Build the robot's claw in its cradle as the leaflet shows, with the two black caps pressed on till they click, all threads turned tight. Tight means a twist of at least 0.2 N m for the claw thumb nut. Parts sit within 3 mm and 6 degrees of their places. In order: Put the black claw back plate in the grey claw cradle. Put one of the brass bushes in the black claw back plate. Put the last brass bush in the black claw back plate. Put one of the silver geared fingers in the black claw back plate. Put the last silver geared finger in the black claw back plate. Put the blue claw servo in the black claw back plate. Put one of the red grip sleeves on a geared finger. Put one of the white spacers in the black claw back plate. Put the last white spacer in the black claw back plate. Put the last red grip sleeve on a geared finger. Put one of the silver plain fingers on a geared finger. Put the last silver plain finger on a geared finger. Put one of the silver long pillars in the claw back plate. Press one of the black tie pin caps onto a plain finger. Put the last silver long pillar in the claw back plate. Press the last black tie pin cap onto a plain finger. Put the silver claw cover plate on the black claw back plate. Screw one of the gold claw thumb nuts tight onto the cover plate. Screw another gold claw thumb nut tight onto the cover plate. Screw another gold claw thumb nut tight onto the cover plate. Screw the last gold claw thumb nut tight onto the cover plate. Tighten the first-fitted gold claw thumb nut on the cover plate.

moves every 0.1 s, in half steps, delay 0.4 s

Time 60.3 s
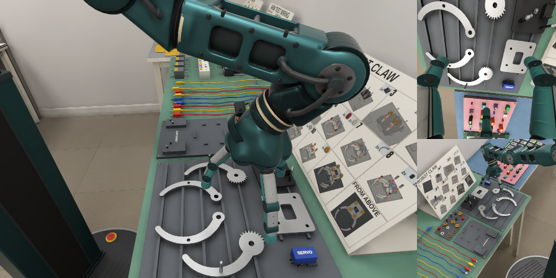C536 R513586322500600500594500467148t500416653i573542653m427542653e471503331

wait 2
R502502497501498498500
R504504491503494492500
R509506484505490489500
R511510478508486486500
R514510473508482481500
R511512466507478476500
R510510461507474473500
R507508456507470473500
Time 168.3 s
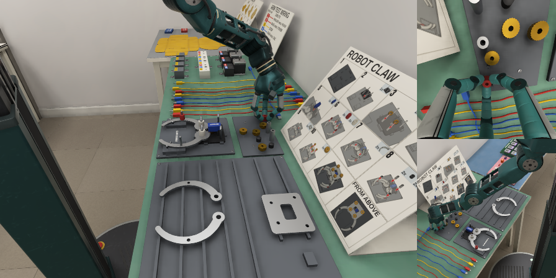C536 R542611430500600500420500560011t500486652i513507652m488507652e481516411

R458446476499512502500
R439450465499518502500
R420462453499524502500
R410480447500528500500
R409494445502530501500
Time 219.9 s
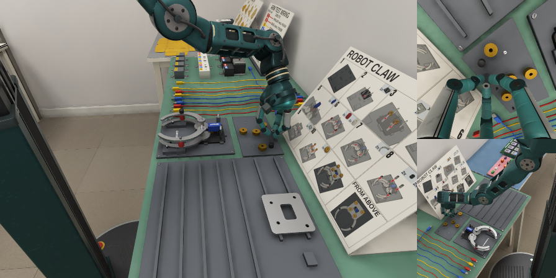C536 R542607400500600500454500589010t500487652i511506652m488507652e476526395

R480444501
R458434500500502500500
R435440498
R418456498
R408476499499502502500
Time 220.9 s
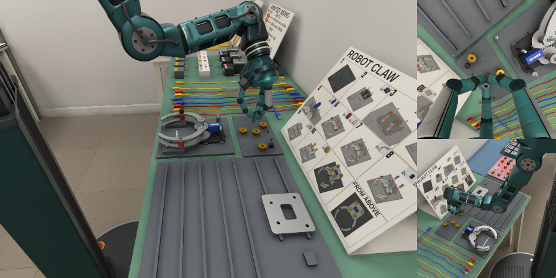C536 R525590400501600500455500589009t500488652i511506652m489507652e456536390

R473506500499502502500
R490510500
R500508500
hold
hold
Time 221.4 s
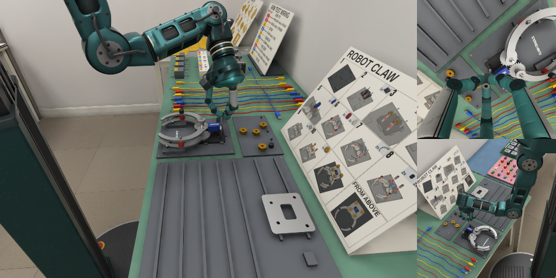C536 R504590400501600500456500590009t500488652i511506652m489507652e439541384

hold
R500500500
R500504500i491494495m510494494
R500506500
R500506500
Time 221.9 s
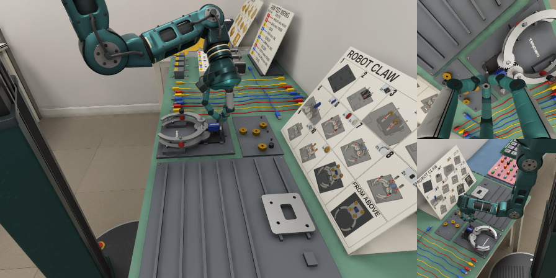C536 R503592400500600500457500590009t500488652i511506652m489507652e438541384

R500506500
R500508500
R500508500
R500506500501500498500
R498506499501500496500
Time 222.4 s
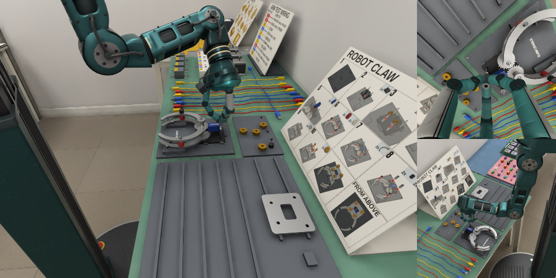C536 R503593400500600500457500590009t500488652i511506652m489507652e438541383

R498508499501500496500
R497510500499500494500
R497512500499500494500
R497512500501500496500
R500510500
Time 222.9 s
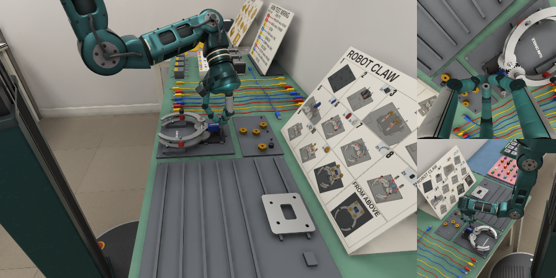C536 R503595400501600500457500590009t500488652i511506652m489507652e437541383

R500512500i491494495m509493495
R500512500
R500510500
R500510500i491494495m509493495
R500510500i491494495m509493494
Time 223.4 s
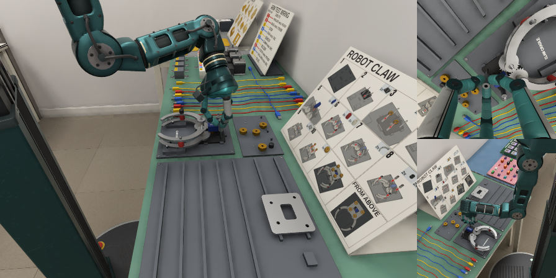C536 R503597400505600500457502590009t500488652i511506652m489507652e435541382

R500510500i491494495m509493494
R500512500i491494495m509493494
R500512500i491494495m509493495
R500510500i491494495m509493495
R500510500i491494495m509493495
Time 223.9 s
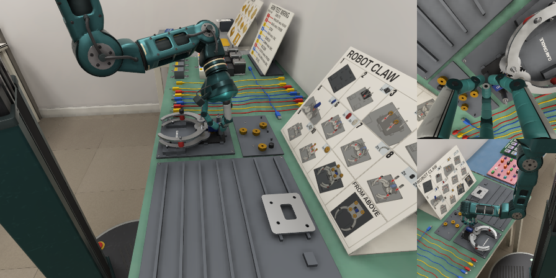C536 R503600400505600500457502590009t500488652i511506652m489507652e435541382

R500510500i491494495m509493495
R500512500i491494495m509493495
R500510500i491494495m509493495
R500506500i491494495m509493494
Ri491494495m509493494
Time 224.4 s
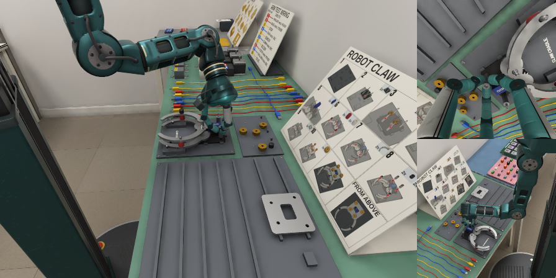C536 R503603400505600500457502590009t500488652i511506652m489507652e436541382

Ri491494495m509493495
Ri491494495m509493495
Rt500506497i494495496m507495496
Rt500502499i498498499m502498499
Rt500499500i501500500m499500500
Rt500499500i501501500
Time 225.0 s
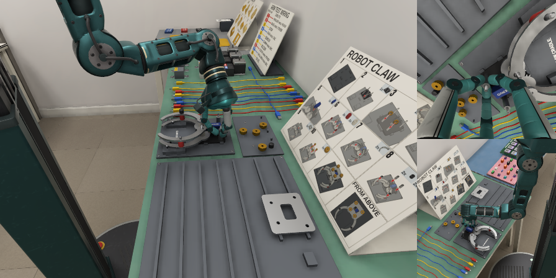C536 R503605400505600500457502590009t500488652i511506652m489507652e436541382

Rt500498500i502501500m499501500
Rt500498500i502501500m498501500
Rt500498500
Rt500498500
R500498500i501501500
R500486500t500499500
R500472500t500498500i503502500m498501500
R501456498t500498500
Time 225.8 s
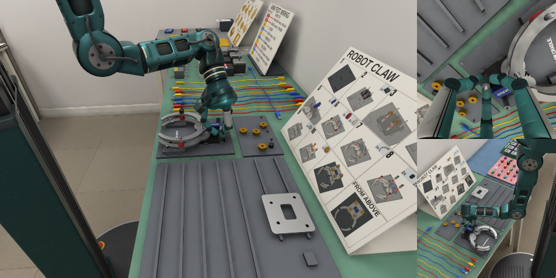C536 R503605400505600500457502590016t500484652i514508652m486508652e436541382

R507450497500502500500t500498500
R526462494500506500500
R547480492499512502500
R569492485499518504500
R585500484500522503500
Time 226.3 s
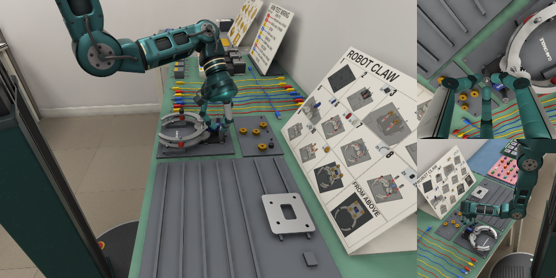C536 R503598400505600500457502590021t500481652i516509652m484509652e435541382

R591514481500524503500
R590528480500524503500
R584540481500522503500
R575548484500520503500
R558544487499516502500
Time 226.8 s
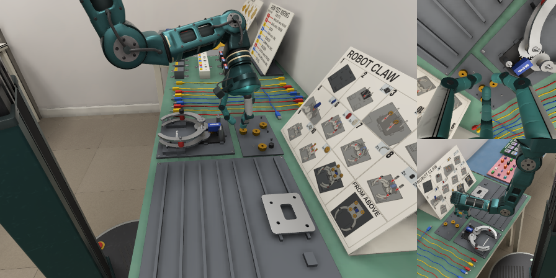C536 R519595396503600500471501596022t500481652i517510652m484509652e449539387

R541534490500512500500
R523522495
R508508499500502500500
hold
hold
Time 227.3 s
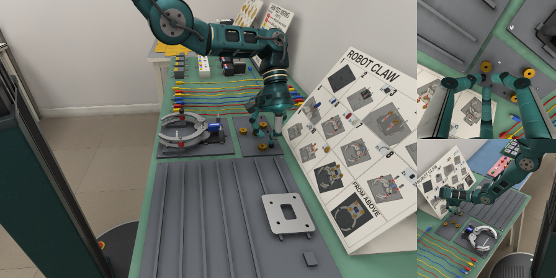C536 R538606392500600500488500599022t500481652i517510652m484509652e474528392

hold
R500504500
R500508500
R500512500
R500512500
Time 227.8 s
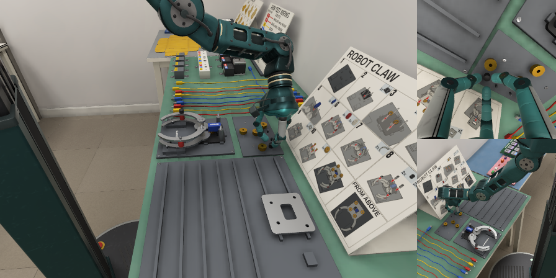C536 R540607392500600500490500600022t500481652i517510652m484509652e480523393

R498512499
R500510500
R500508500
hold
hold
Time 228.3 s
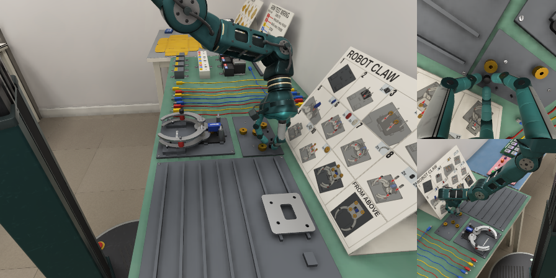C536 R540610391500600500490500599022t500481652i517510652m484509652e482522393

Rt500502500i499499500m501499500
Rt500505500i496498500m504498500
Rt500505500
Rt500505500i496498500m504498500
Rt500505500i496498500m504498500
Rt500501500i498499500m502499500
